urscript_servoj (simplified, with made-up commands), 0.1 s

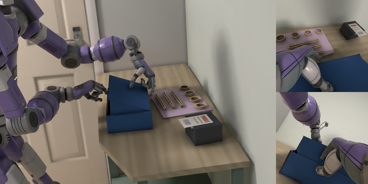R joints 27 -1 -84 88 -74 -68 98, 336 210 93, 69 31 -66, 68 5 73, 15, tips 15 25 124, 15 66 125, 6 44 74, -10 40 66. L joints 45 30 -9 77 58 -85 26, 509 231 99, -33 -60 -72, -88 -6 46, 58, tips 18 4 124, 15 -94 125, 6 -44 74, -10 -40 66. Torso joints 499. Base. Camera 633 -1491 815, -8 92 -39, 100 4 -9
right: servoj([0.4783, -0.0223, -1.4613, 1.5410, -1.2851, -1.1789, 1.7018])
right: rq_move(215)
right: set_thumb([0.015, 0.025, 0.124])
right: set_index([0.015, 0.066, 0.125])
right: set_middle([0.006, 0.044, 0.074])
right: set_ring([-0.010, 0.040, 0.066])
left: servoj([0.7772, 0.5261, -0.1654, 1.3377, 1.0081, -1.4784, 0.4593])
left: rq_move(102)
left: set_thumb([0.018, 0.004, 0.124])
left: set_index([0.015, -0.094, 0.125])
left: set_middle([0.006, -0.044, 0.074])
left: set_ring([-0.010, -0.040, 0.066])
set_torso([0.499])
set_base([0.000, 0.000, 0.0000])

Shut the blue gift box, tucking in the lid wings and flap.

right: servoj([0.4639, -0.0158, -1.4665, 1.5787, -1.2893, -1.1926, 1.6727])
right: rq_move(204)
right: set_index([0.014, 0.075, 0.126])
right: set_middle([0.006, 0.043, 0.074])
left: servoj([0.7081, 0.5302, -0.1435, 1.4107, 0.9931, -1.4056, 0.4418])
left: rq_move(138)
left: set_thumb([0.012, 0.001, 0.124])
left: set_index([0.015, -0.094, 0.126])
left: set_middle([0.006, -0.043, 0.073])
set_base([0.000, 0.000, -0.0003])
